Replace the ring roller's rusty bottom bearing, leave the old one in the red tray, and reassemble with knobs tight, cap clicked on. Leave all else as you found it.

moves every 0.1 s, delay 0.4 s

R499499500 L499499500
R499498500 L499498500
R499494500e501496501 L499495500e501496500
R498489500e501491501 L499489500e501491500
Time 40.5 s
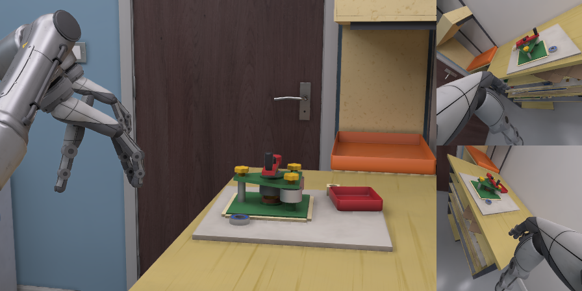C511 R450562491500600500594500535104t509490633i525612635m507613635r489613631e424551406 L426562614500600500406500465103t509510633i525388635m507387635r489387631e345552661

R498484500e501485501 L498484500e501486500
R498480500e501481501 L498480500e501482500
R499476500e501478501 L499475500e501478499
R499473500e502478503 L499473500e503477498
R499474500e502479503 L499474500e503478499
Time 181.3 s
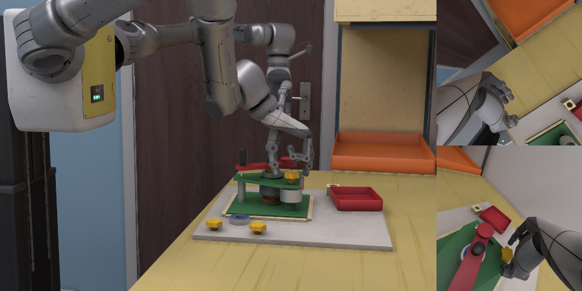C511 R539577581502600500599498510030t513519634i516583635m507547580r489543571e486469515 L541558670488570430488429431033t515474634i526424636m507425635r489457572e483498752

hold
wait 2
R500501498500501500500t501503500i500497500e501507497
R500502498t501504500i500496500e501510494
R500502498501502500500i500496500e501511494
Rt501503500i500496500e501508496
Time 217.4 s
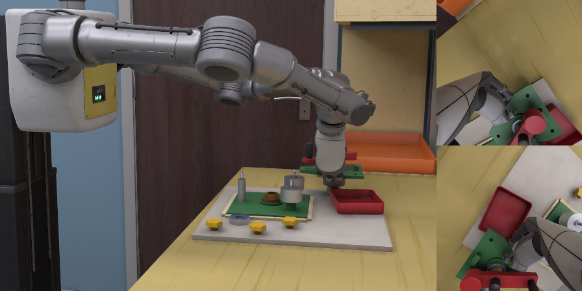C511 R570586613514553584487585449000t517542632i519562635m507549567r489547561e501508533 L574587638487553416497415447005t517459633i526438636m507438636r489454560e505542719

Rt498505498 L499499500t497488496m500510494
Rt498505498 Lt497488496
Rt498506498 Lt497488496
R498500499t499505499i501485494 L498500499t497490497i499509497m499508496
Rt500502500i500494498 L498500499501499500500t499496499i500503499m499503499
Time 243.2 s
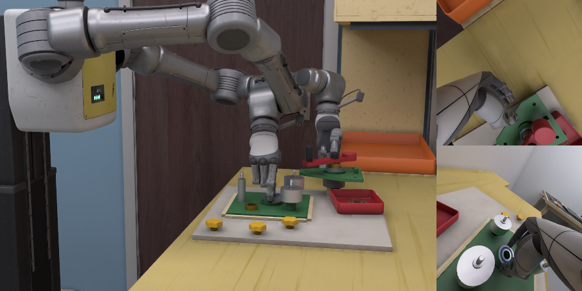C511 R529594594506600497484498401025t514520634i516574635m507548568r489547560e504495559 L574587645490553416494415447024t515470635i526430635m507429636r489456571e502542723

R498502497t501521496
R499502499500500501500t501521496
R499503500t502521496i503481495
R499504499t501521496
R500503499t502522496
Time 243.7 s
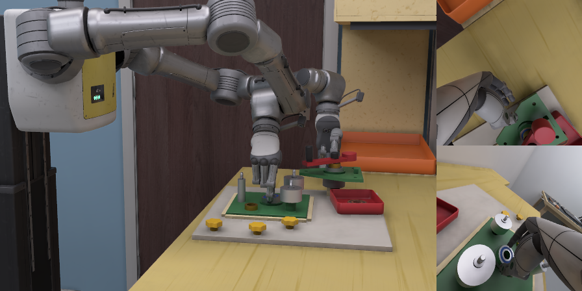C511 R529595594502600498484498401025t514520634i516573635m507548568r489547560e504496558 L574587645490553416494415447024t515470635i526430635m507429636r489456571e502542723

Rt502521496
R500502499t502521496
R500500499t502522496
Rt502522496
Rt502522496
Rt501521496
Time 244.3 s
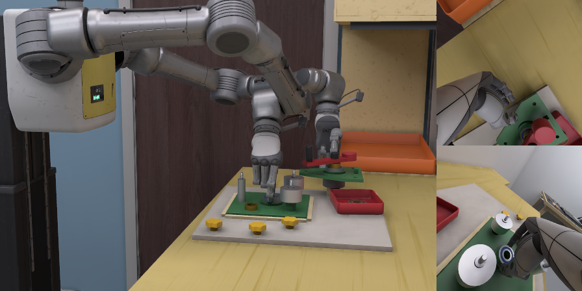C511 R529595594501600498484498401025t514520634i516573635m507548568r489547560e504497559 L574587645490553416494415447024t515470635i526430635m507429636r489456571e502542723

Rt501521496
Rt502525494i504477493
R499499499t502529493i504473491
R499497499t502530492
R499495499t502530492i504472490
R499493499t503530492
R499491499500500498500t502530492
R498491499500500496500t502530492
R499493499500500496500t502530492
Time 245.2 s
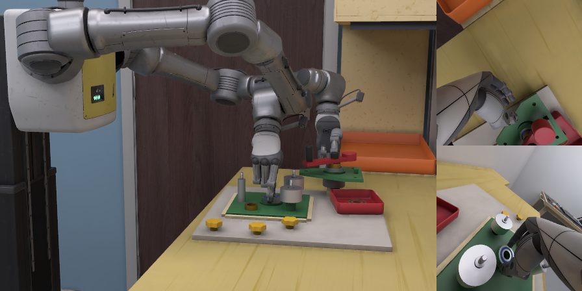C511 R530594594501600498484498401025t514520634i516573635m507548568r489547560e504496559 L574587645490553416494415447024t515470635i526430635m507429636r489456571e502542723

R500495499499500497500t502530492
Rt502530492
Rt502530492
Rt502530492
Rt502530492
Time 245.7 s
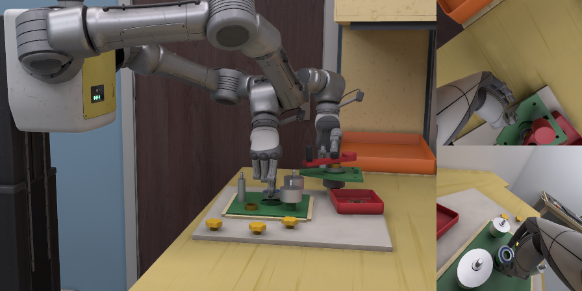C511 R530591594506600497484498401024t514520634i516573635m507548568r489547560e504493558 L574587645490553416494415447024t515470635i526430635m507429636r489456571e502542723

Rt502530492
R498502499501500501500t502530492
R499506499502500503500t502530492
R499506499t502530492
R499505499t502530492
R498503499t502530492
R498502499t502530492
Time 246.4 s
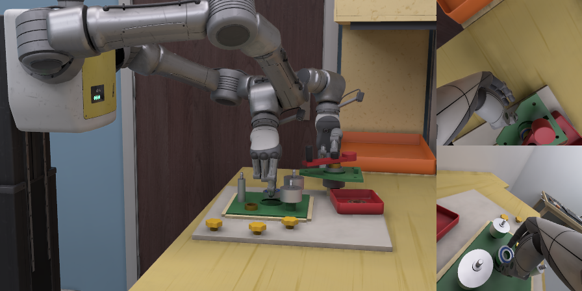C511 R530592594506600497484498401024t514520634i516573635m507548568r489547560e504494558 L574587645490553416494415447024t515470635i526430635m507429636r489456571e502542723

R497501499t502530492
R496501499t502530492
R496500500501500501500t502530492
R496500500501500502500t502529492
R497501501t502530492
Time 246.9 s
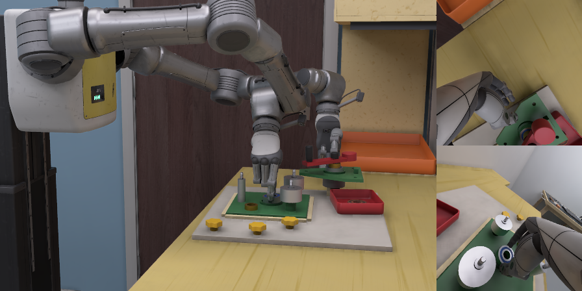C511 R530594594504600498484499401024t514520634i516573635m507548568r489547560e504495558 L574587645490553416494415447024t515470635i526430635m507429636r489456571e502542723

R498501501500500502500t501529492
R498501499500500503500t501529492
R498502497t501529492
R498502497501500501500t501529492
R498503499t501530493
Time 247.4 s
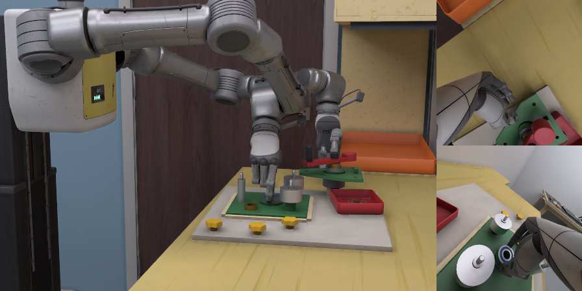C511 R529595594502600499484499401024t514521634i516573635m507548568r489547560e504496558 L574587645490553416494415447024t515470635i526430635m507429636r489456571e502542723

R498503500t501530493i505473491
R499503499t501530492
R499503499t501530492
R500502499t501530492
R500501499500499500500t501530492
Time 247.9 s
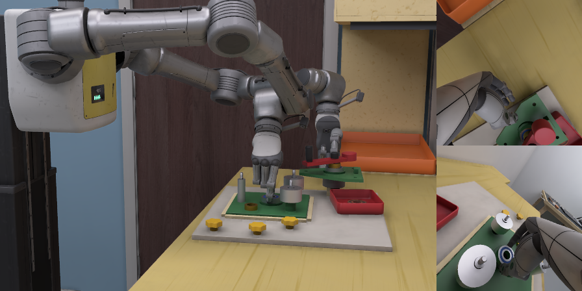C511 R529595594499600500484499401025t514520634i516573635m507548568r489547560e504497557 L574587645490553416494415447024t515470635i526430635m507429636r489456571e502542723

R500499499t502530492
Rt502530492
Rt502530492
Rt502530492
Rt502530492
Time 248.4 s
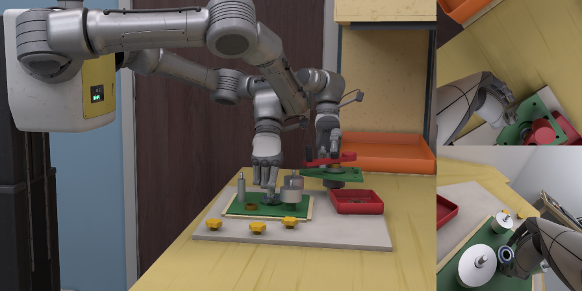C511 R529595594499600499484499401025t514520634i518573635m507548568r489547560e504497557 L574587645490553416494415447024t515470635i526430635m507429636r489456571e502542723

Rt501523495i501479493
Rt500508499i500493498
R499500499500499500500t500499500i501500500
R499500499500500500500i502501500
hold
Rt500500499i500501500
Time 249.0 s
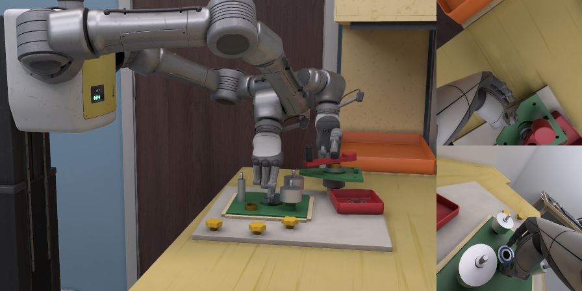C511 R529595594499600499484499401025t514520634i517574635m507548568r489547560e504497557 L574587645490553416494415447024t515470635i526430635m507429636r489456571e502542723

R499499499t500498500i500503500
R498495499t499495500i499509500m500499504r500499503
R498490499t499494500i499511500m500499506r500499506
R497485498t499498500i498507500m500500506r500499506
R495483495t500501500m500500507r500499506
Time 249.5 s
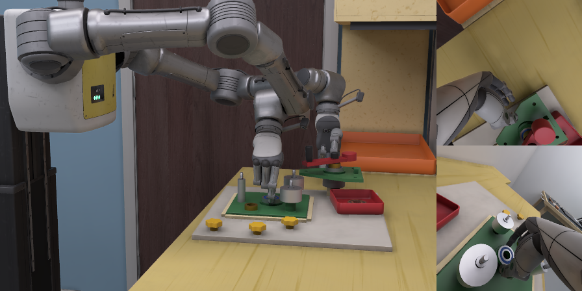C511 R529595594499600499484499401029t513517634i518576635m507548568r489547560e504497558 L574587645490553416494415447024t515470635i526430635m507429636r489456571e502542723

R488487489t500503500m500500506r500498505
R482492483m500499505e497487485
R478494478499500499500r500499502e497489484
R476495476e496490480
R480499480
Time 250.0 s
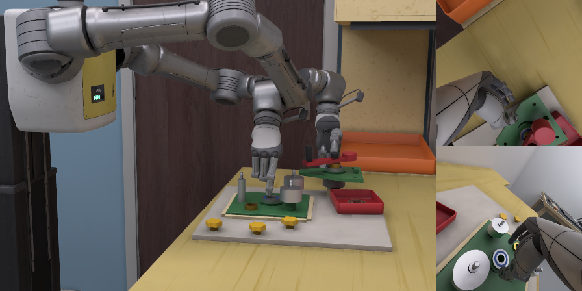C511 R527589592499600499484499401036t513514634i516586635m507547577r489544569e503492554 L574587645490553416494415447024t515470635i526430635m507429636r489456571e502542723

R486504487
R492507493
R497508497
R498505499
R498502499
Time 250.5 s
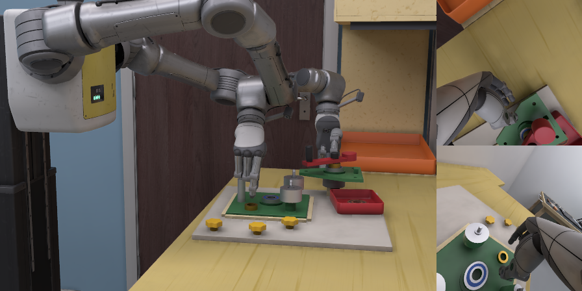C511 R518588582500600499484499401035t513515634i516586635m507547580r489543571e502487545 L574587645490553416494415447024t515470635i526430635m507429636r489456571e502542723

hold
hold
R499504500i500498500
R500509500t501503500i500495500
R500512499i500495500
R500511499t501503500i500495500
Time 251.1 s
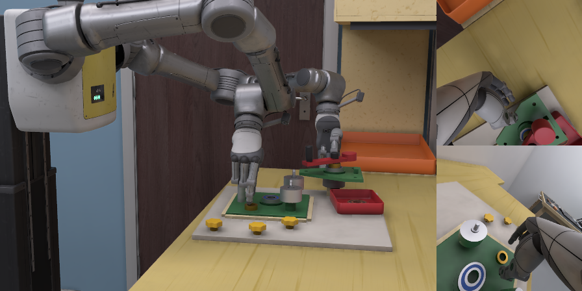C511 R517591581500600498484498401035t513515634i516586635m507547580r489543571e502489545 L574587645490553416494415447024t515470635i526430635m507429636r489456571e502542723

R499507499t501503500i500495500
Ri500495500
Rt501503501i500495500
Rt501504501i500495500
Rt501504500i500495500
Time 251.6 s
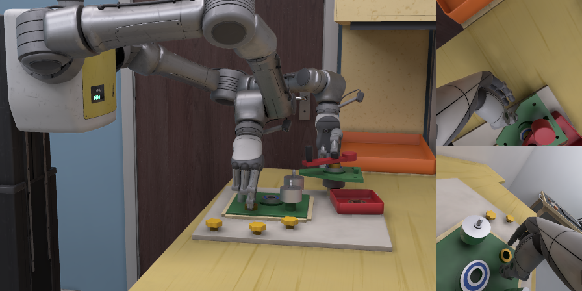C511 R518596581500600498484498401029t513518634i516580636m507547580r489543571e503493546 L574587645490553416494415447024t515470635i526430635m507429636r489456571e502542723

Rt501506500i500495500
Rt501506500i500494500
Rt501505500i500494500
Rt501506500i500494500
Rt500505499i500495499
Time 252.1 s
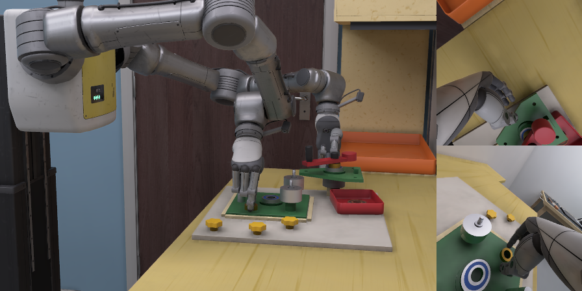C511 R517596581500600498484498401021t514523634i517572636m507547580r489543571e503493546 L574587645490553416494415447024t515470635i526430635m507429636r489456571e502542723

Rt501512497i502490496m500500498r500500498
R498499499t502518495i503484494m500500496r500500497
R498495499t502519495i503483494r500500497
R499489500t501519495m500500497r500500497
R501484502t501518495m500500497r500500497
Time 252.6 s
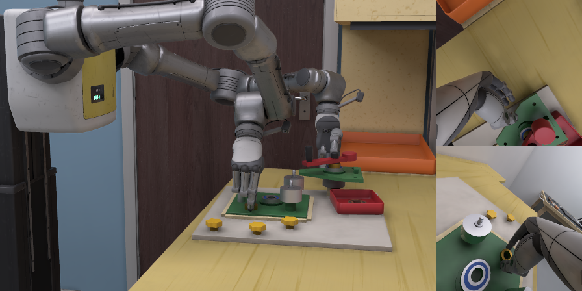C511 R517596581500600498484498401015t514526635i516568636m507547580r489543571e503493546 L574587645490553416494415447024t515470635i526430635m507429636r489456571e502542723

R504482505t501518495m500500497r500500497
R512487512t501518495i502482494m500500497r500501497
R519494520t501517496m500500497r500501497
R523499525500501500500t501517496m500500497r500501497
R522500525t501518496i503482494m500500497
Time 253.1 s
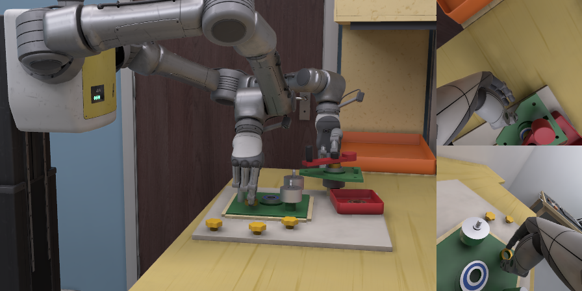C511 R518591582500600498484498401014t515528634i517567635m507547574r489544566e502489546 L574587645490553416494415447024t515470635i526430635m507429636r489456571e502542723

R515502518t501518495m500501497r500501498
R508504509t501518495
R502503502t501518495r500502499
Rt501518495m499501499
R499499499t501518495
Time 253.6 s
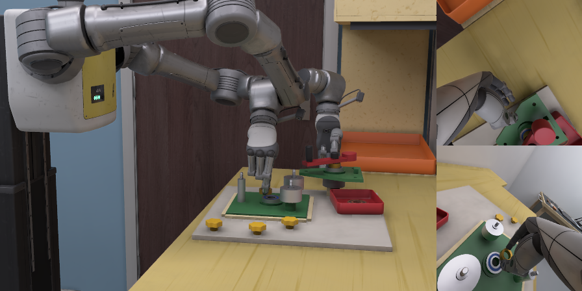C511 R528589593499600498483498401014t515527634i517567635m507547570r489545562e504493557 L574587645490553416494415447024t515470635i526430635m507429636r489456571e502542723

Rt501518495
Rt501518495
R500500499t501518495
R500501498t501518495
R500503498t501518495
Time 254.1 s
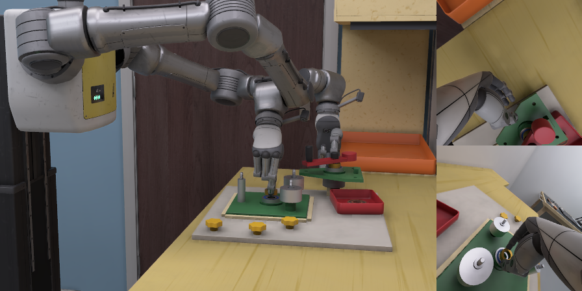C511 R530591595500600498484498401015t515527634i517567635m507549567r489547560e504494558 L574587645490553416494415447024t515470635i526430635m507429636r489456571e502542723

R499503499t501518495
R498503500t501518495
R498503499t501518495
R499504499t501518495
R499504499t501518495
R499506499t501518495
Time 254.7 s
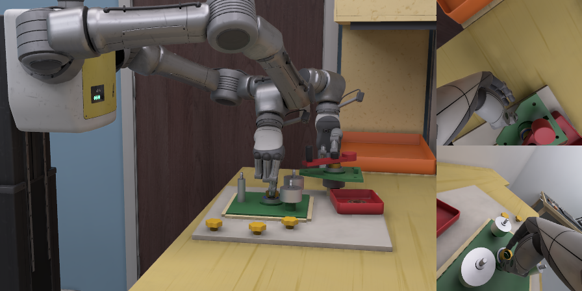C511 R530592595500600498484498401015t515527634i517567635m507549567r489547560e504495558 L574587645490553416494415447024t515470635i526430635m507429636r489456571e502542723

R499507500t501518495
R499507500t501518496
Rt501518496
R499504500t502518496
R499502500t502518495
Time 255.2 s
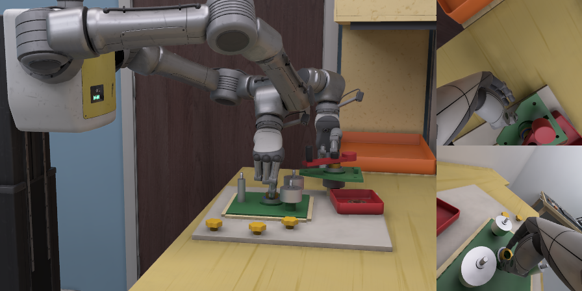C511 R530593594500600498483498401015t515527634i517567635m507549567r489547560e504496559 L574587645490553416494415447024t515470635i526430635m507429636r489456571e502542723

R499500500t502518495
R499498499t502518495
R498498499t502518495
Rt502518496
Rt501518496
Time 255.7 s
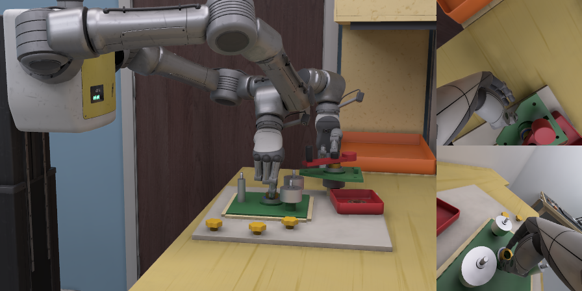C511 R530593595500600498483498401015t515527634i517567635m507549567r489547560e504496559 L574587645490553416494415447024t515470635i526430635m507429636r489456571e502542723

Rt501518496
Rt501514497i502487496
R499499499500499500500t501505499i501495499
Rt500499500i500501500
hold
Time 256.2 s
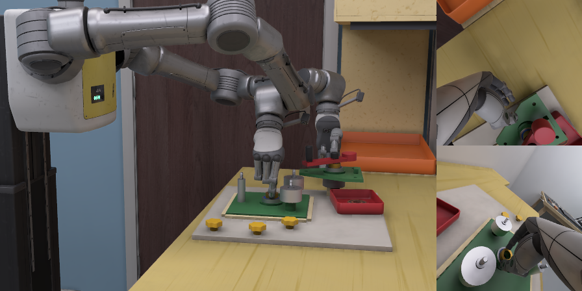C511 R530592595500600498484498401015t515527634i517567635m507549567r489547560e504495558 L574587645490553416494415447024t515470635i526430635m507429636r489456571e502542723

Rt500499500
Ri500501500
Rt500497500i500503500
R499496500t499494499i500509499m500499503r500499503
R499493500t499494500i500510500m500499505r500497506
R499489499t500497500i500507500m500498508r500497507
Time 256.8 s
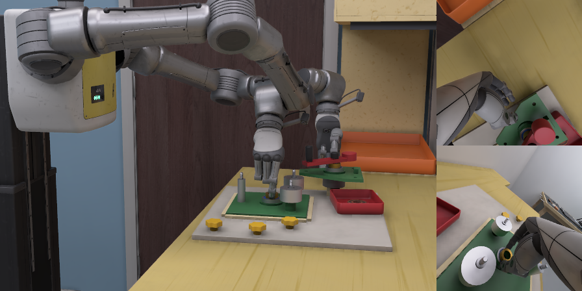C511 R530592594500600498484498401018t514525634i517569636m507549567r489547560e504495558 L574587645490553416494415447024t515470635i526430635m507429636r489456571e502542723

R498487499t500501500m500499508r500498507
R498488499m500500506
R499491499m500500504r500500503
R499495499t500501500
hold
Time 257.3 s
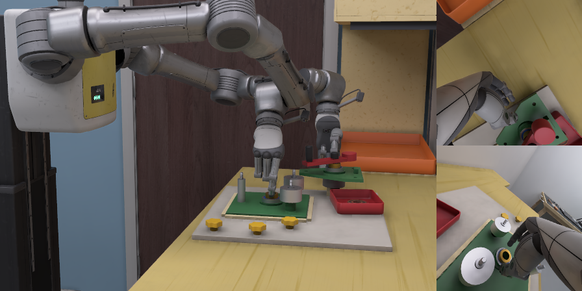C511 R530589595500600498484498401028t513519634i517579635m507547574r489544567e504492558 L574587645490553416494415447024t515470635i526430635m507429636r489456571e502542723

hold
R499499500
R499498500t500501500i499499500m500501501
R499494500t501505500i500495500
R498487499t501504500i500495500
R498475500t501504500i500495500
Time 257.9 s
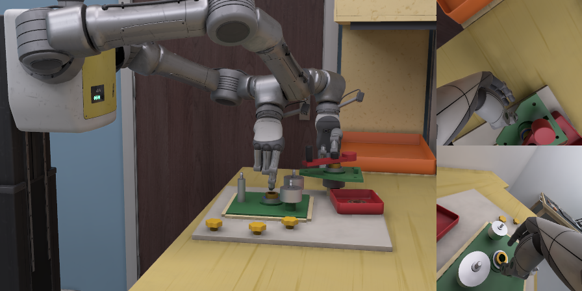C511 R530586595500600498484498401026t514521634i517580635m507546579r489544571e503491557 L574587645490553416494415447024t515470635i526430635m507429636r489456571e502542723

R498466500t501503500i500495500
R500463500502501500500t501503500i500495500
R504465500505501499500t501503500
R511476499510500498500t500501500i500499500e495486483
R518488500515500497500t500504500i500495499m500500499
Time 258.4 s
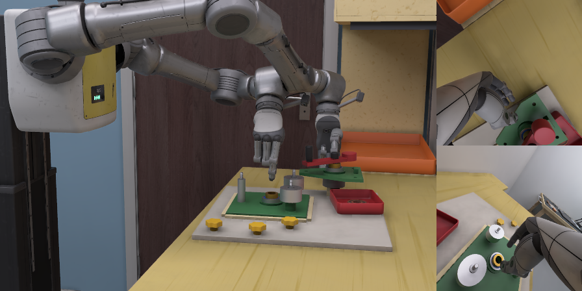C511 R530577595500600498484498401018t515526634i517574636m507547580r489544571e502485556 L574587645490553416494415447024t515470635i526430635m507429636r489456571e502542723

R525497500521500496500t500500501i499500500m500499500
R530500499525500496500t500501500i500498500m500499500
R536502499530500495500i500502500m500500501
R541502500533500494500t500501500i500501500
R540502500533500493500
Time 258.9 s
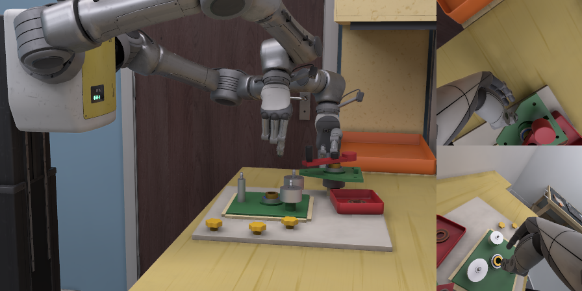C511 R538567597503598520484520403012t515530634i517569635m507547580r489544571e500479545 L574587645490553416494415447024t515470635i526430635m507429636r489456571e502542723

R537503500530501493500
R531503501526501494500
R526505501522500495500
R519512503516500496500
R513521506511501497500
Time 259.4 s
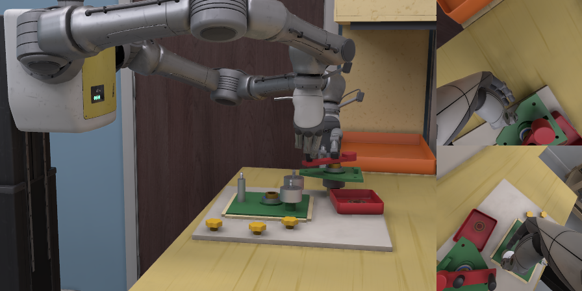C511 R556567599510577563487564424012t515530634i517570635m507547581r489544571e498490528 L574587645490553416494415447024t515470635i526430635m507429636r489456571e502542723

R506529509506501498500
R502531510503500499500
R500525508
R499516505
R499508502
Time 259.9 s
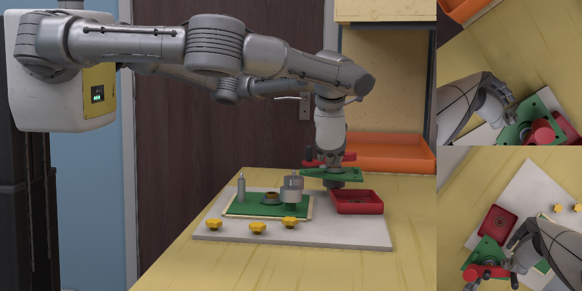C511 R568575603514554583491584447012t515531634i517570635m507547581r489544571e497510521 L574587645490553416494415447024t515470635i526430635m507429636r489456571e502542723

R498502500
hold
hold
R499504500500501500500 L498499496
R499509503 L498500493
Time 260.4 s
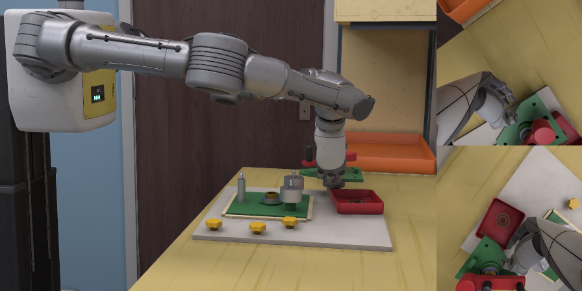C511 R568583606514553584491585448012t515531634i517570635m507547581r489544571e497515524 L574587645490553416494415447024t515470635i526430635m507429636r489456571e502542723

R500511510500501500500 L498500491
R502509516 L498500490
R502506517500501500500 L497500489e504499493
R501502513 L497500489
R500499507 L497500490
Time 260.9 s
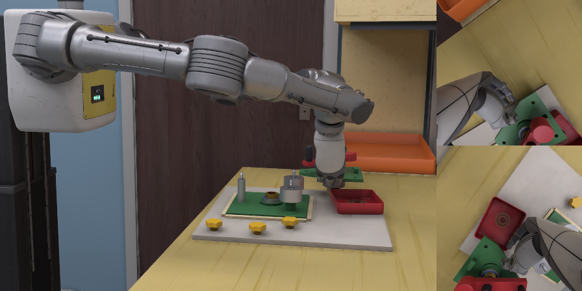C511 R569586607515553583491585448012t515531634i517570635m507547581r489544571e498517526 L574587643490553416494415447024t515470635i526430635m507429636r489456571e503542722

L497500491
hold
L499499498
hold
hold
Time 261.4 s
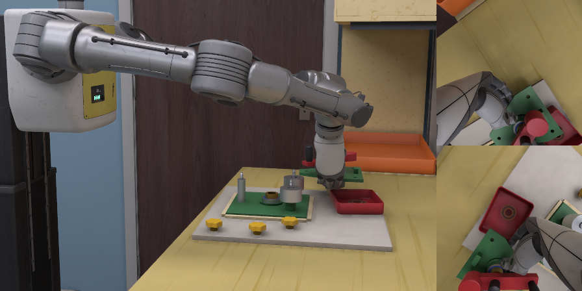C511 R570588613515553583490585448012t515531634i517570635m507547581r489544571e499518531 L573588638490553416494415447024t515470635i526430635m507429636r489456571e504543720

Rt501502500i500499500 Lt500497500m500502500
Rt501505500i500495500 Lt501494500i500503501m500505500
Rt501505500 Lm500506500
Rt501505500i500495500 Lt501495500i500505500m500506500
Rt501505500i501495500 Lt501495500i500507500m500506500
Rt501504500i501495500 Lt501495500i500506500m500506500
Rt501504500i500499500 L498499499t501495500i499506500m500501500
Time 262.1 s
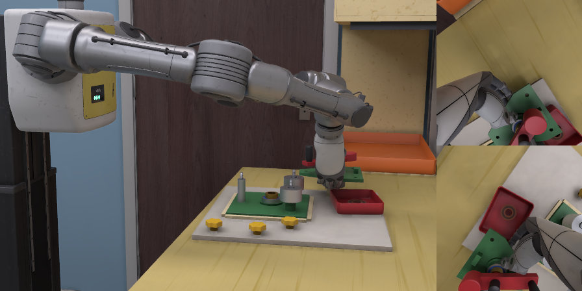C511 R570588613515553583490585448008t516534634i517568636m507547581r489544571e499518531 L574588637490553416494415447018t516466635i526431636m507432636r489456571e504543720

Rt500503499i500496499m500500499 Lt500496499i499503499m500503499
Rt501509497i501489496m500500497r500500498 Lt501489496i498506497m500505497r500500498
Rt502515495i503483494m500500496r500500497 Lt502483493i498509496m500509495r500500497
Rt501517493i503482493r500500497 Lt502482493m499509495r500500497
R498497499t502518494m500500497r500500497 L499497500t502483494i499509497m499509496r500500497
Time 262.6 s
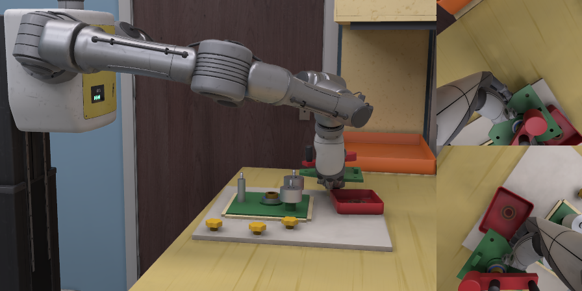C511 R570588613515553583490585448001t517539635i517564636m507547580r489544571e499518531 L573588638490553416494415447008t517461635i526437636m507438636r489456571e504543720

R499495499t502518494m500500497r500500497 L499495500t501483494r500500497
R499493499t502517494i503483494m500500497r500500497 L499492500t501484494r500500497
R498490499t501514495m500500497r500501497 L498489500t501484494r500499497
R498487498t501514495m500500497r500501497 L498487499t501484494m499510495r500499497
R498485498t500512495i503481493m500500497r500501497 L498485499t501486495i497511496m499512494r500499497
R497483498t500510496m500500497 L498483500t500488496r500499497
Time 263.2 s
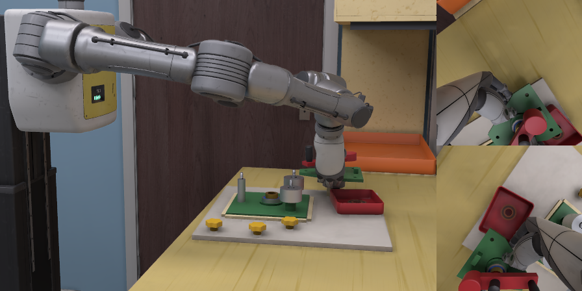C511 R570587613515553584490585448000t517542634i517563635m507547575r489544566e499518531 L574588637490553416494415448005t517459634i526437635m507438636r489456566e504542720

R497480498t500510496m500500497r500501498 L497479501t500488496
R497476498t500510496m500501497 L498475501t500488496r500499499
R498472498t499510496r500502499 L498473501t500488496
R497473498t499510496e502486502 L498473501t500488496e504492497
R497474498t499510496e501487502 L498474500t500488496e505489497
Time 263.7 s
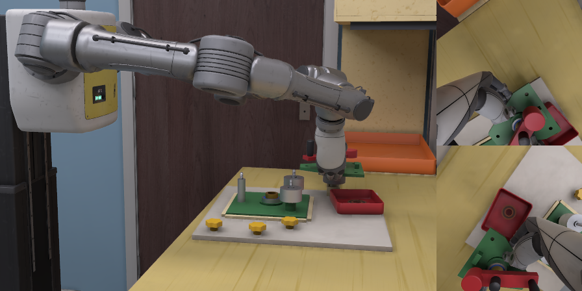C511 R570583613515553584490585448000t518544633i517564636m507548570r489545562e499514530 L574583637490553416494415448004t517457633i526436636m507436637r489455561e505540721

R497479497t499510497e501491503 L498479500t499488496e505490497
R497486497t499510497e501495503 L498485500t499489496e504493497
R497492498t499510496e501499504 L498492500t499488495e503497496
Rt499510496e502501504 Lt499488495m499513493e502498496
Rt499510496 Lt499489496
